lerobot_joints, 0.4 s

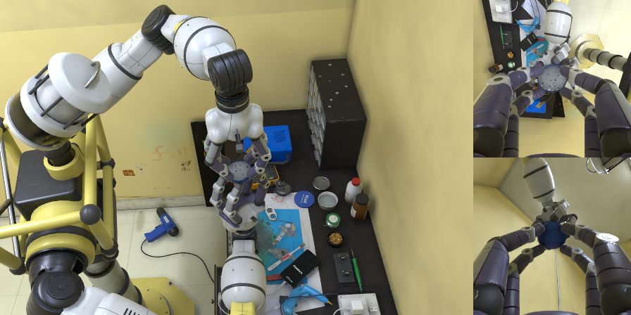R joints 59 29 -87 105 61 95 -44, 560 -121 479, 0 0 100, -85 -53 0, 38, tips 30 -29 232, 29 34 234, -29 32 233, -29 -32 233. L joints 126 1 -86 73 -56 103 -108, 561 -118 532, 0 -2 -100, -100 10 0, 36, tips 30 29 233, 29 -32 234, -29 -31 233, -29 33 234. Torso joints 580. Camera 437 -926 1488, 10 66 -75, 98 -21 -6
{"right_j1.pos": 59.0, "right_j2.pos": 28.8, "right_j3.pos": -87.0, "right_j4.pos": 104.7, "right_j5.pos": 60.6, "right_j6.pos": 94.6, "right_j7.pos": -44.2, "right_grip.pos": 19, "right_thumb_x.pos": 29.6, "right_thumb_y.pos": -29.5, "right_thumb_z.pos": 232.4, "right_index_x.pos": 29.5, "right_index_y.pos": 33.8, "right_index_z.pos": 233.7, "right_middle_x.pos": -29.5, "right_middle_y.pos": 31.7, "right_middle_z.pos": 233.1, "right_ring_x.pos": -29.5, "right_ring_y.pos": -32.4, "right_ring_z.pos": 233.3, "left_j1.pos": 125.8, "left_j2.pos": 0.5, "left_j3.pos": -85.9, "left_j4.pos": 72.6, "left_j5.pos": -56.3, "left_j6.pos": 102.6, "left_j7.pos": -108.0, "left_grip.pos": 18, "left_thumb_x.pos": 30.1, "left_thumb_y.pos": 29.2, "left_thumb_z.pos": 233.0, "left_index_x.pos": 29.5, "left_index_y.pos": -32.0, "left_index_z.pos": 233.7, "left_middle_x.pos": -29.5, "left_middle_y.pos": -31.0, "left_middle_z.pos": 232.8, "left_ring_x.pos": -29.5, "left_ring_y.pos": 32.8, "left_ring_z.pos": 233.8, "t1.pos": 580.1}

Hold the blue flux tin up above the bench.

{"right_j1.pos": 59.1, "right_j2.pos": 28.7, "right_j3.pos": -87.0, "right_j4.pos": 104.7, "right_j5.pos": 60.7, "right_j6.pos": 94.6, "right_j7.pos": -44.1, "right_grip.pos": 11, "right_thumb_x.pos": 29.6, "right_thumb_y.pos": -25.8, "right_thumb_z.pos": 231.5, "right_index_x.pos": 29.5, "right_index_y.pos": 21.5, "right_index_z.pos": 230.2, "right_middle_x.pos": -29.5, "right_middle_y.pos": 21.2, "right_middle_z.pos": 230.1, "right_ring_x.pos": -29.5, "right_ring_y.pos": -20.6, "right_ring_z.pos": 229.5, "left_j1.pos": 125.7, "left_j2.pos": 0.6, "left_j3.pos": -85.9, "left_j4.pos": 72.6, "left_j5.pos": -56.2, "left_j6.pos": 102.5, "left_j7.pos": -108.0, "left_grip.pos": 33, "left_thumb_x.pos": 29.1, "left_thumb_y.pos": 45.5, "left_thumb_z.pos": 234.7, "left_index_x.pos": 29.5, "left_index_y.pos": -46.5, "left_index_z.pos": 234.5, "left_middle_x.pos": -29.5, "left_middle_y.pos": -46.2, "left_middle_z.pos": 234.8, "left_ring_x.pos": -29.5, "left_ring_y.pos": 46.2, "left_ring_z.pos": 234.6, "t1.pos": 580.1}
